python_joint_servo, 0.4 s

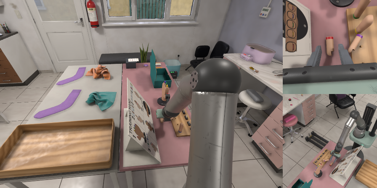R joints 12 30 7 121 -9 -5 1, 595 -50 63, 57 0 -82, 0 -100 0, 41. Torso joints 480. Camera 18 142 704, 78 -7 -62, -9 -100 0
arm.servo_j([0.215, 0.522, 0.119, 2.106, -0.152, -0.083, 0.026])
arm.gripper.move(0.041)
torso.move(0.480)

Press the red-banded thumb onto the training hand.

arm.servo_j([0.202, 0.537, 0.088, 2.228, -0.136, -0.421, 0.003])
